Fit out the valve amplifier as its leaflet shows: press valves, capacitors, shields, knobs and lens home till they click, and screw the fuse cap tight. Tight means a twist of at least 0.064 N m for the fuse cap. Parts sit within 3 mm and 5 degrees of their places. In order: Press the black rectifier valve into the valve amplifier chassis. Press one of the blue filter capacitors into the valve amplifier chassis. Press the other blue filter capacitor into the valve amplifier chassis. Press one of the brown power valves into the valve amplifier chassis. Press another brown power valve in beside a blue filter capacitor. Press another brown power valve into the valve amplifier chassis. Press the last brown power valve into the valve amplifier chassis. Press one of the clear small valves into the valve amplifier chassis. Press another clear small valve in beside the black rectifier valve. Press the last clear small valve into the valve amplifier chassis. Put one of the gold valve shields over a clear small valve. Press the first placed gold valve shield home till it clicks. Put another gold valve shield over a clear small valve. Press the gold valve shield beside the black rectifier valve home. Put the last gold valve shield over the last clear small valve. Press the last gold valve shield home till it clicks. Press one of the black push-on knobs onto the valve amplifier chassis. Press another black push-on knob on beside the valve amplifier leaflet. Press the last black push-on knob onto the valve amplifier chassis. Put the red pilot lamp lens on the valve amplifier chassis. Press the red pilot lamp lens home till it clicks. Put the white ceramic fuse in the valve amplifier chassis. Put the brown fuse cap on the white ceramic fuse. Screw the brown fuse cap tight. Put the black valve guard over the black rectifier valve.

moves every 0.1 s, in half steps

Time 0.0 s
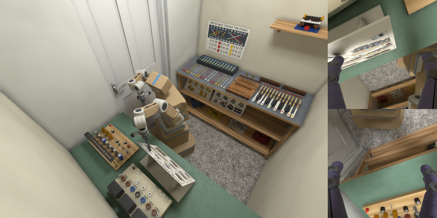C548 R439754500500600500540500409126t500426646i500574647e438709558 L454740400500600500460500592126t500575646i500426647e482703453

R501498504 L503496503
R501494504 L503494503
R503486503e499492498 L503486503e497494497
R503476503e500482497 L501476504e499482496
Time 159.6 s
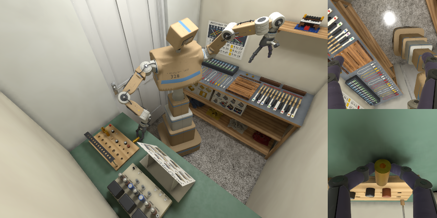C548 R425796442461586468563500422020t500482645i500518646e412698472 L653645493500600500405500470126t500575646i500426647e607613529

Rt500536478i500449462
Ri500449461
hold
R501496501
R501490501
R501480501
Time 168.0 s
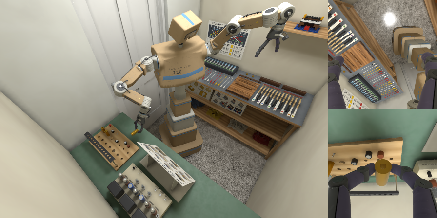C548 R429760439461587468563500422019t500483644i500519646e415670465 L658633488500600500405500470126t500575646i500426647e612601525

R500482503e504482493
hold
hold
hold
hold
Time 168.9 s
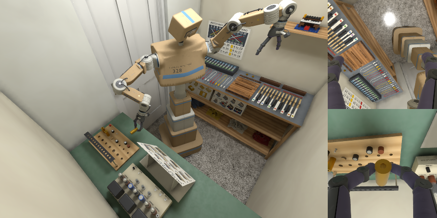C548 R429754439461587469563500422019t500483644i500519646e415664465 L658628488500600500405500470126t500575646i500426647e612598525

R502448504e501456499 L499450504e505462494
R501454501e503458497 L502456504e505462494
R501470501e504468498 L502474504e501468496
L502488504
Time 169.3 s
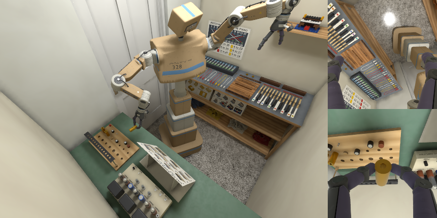C548 R429746439461587469563500422019t500483644i500519646e415656465 L658621489500600500405500470126t500575646i500426647e612589525

hold
hold
hold
hold
R512498514503496503500e522492482
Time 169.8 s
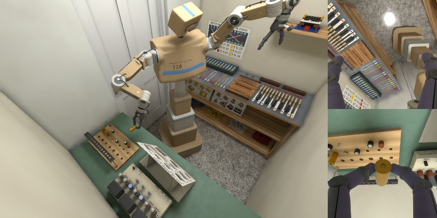C548 R429747439461587469563500422019t500483644i500519646e415655465 L658621489500600500405500470126t500575646i500426647e612589525

R526502524506490505500e551486465
R548506542510482512500e594484440
R563510556516478518500e632492431
R570510562519474520500e658498439
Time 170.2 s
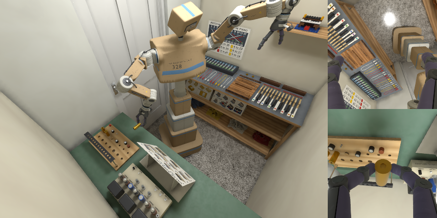C548 R438749447458586470571510430019t500483644i500519646e432653455 L658620488500600500405500470126t500575646i500426647e612589525

R570510565521472519500e664506461
R565512563521474519500e651510479
R558514559523474519500e643510499
R553514555523474519500e629510510
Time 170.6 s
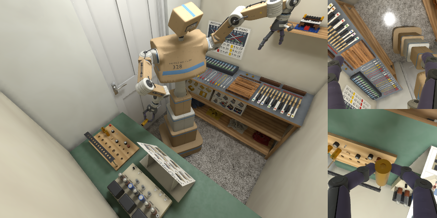C548 R451751459452584473580529448019t500483644i500519646e464655450 L658621489500600500405500470126t500575646i500426647e612589525

R550514552523474519500e617506518
R546514548525474517500e593512523
R541514544525474517500
R534514540526474516500
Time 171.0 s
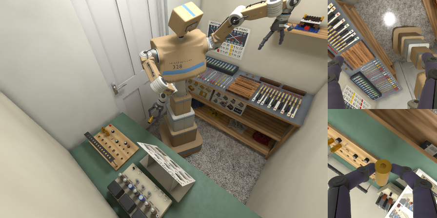C548 R461755469446581477583547470019t500483644i500519646e485658455 L658621489500600500405500470126t500575646i500426647e612589525

R527514536526474516500
R522514532525474515500
R520516529525474515500
R512514525525476515500
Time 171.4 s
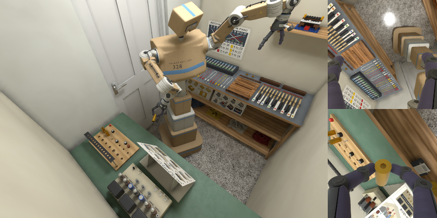C548 R466758475440578481580560496019t500483644i500519646e493664460 L658621489500600500405500470126t500575646i500426647e612589525

R507514522527476514500
R502514518526476513500
R499516516526476513500
R495514512527476514500
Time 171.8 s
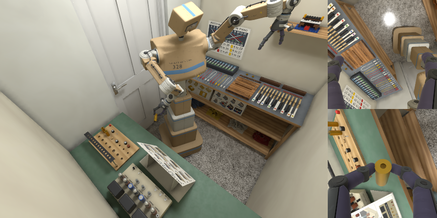C548 R467761479435575485572567521019t500483644i500519646e497668463 L658621489500600500405500470126t500575646i500426647e612589525

R492514509529476513500
R486514506527476512500
R482514505529478513500
R477514501529478513500e489526503
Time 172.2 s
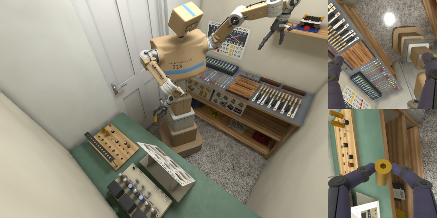C548 R465765480430570488559566546019t500483644i500519646e498672465 L658621489500600500405500470126t500575646i500426647e612589525

R474514495527478512500e479530499
R466516493530478512500e473530497
R463516490530478512500e472528498
R458514486530478512500e470526497
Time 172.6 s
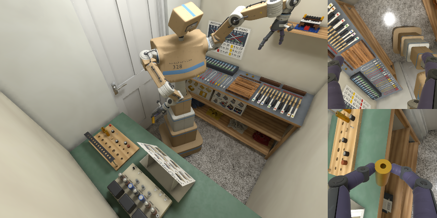C548 R459768479425566492544559568019t500483644i500519646e493678465 L658621489500600500405500470126t500575646i500426647e612589525

R454514485530478512500e467526497
R448514482530480512500e462524494
R444514475532480510500e457522493
R438516473533480509500e454520493
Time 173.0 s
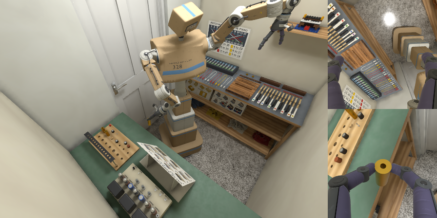C548 R449771475421561495529544585019t500483644i500519646e485683464 L658621489500600500405500470126t500575646i500426647e612589525

R434516469533480509500e453518495
R429516467533482509500e453520498
R425514463532482510500e453522500
R422512461530482509500e453522503
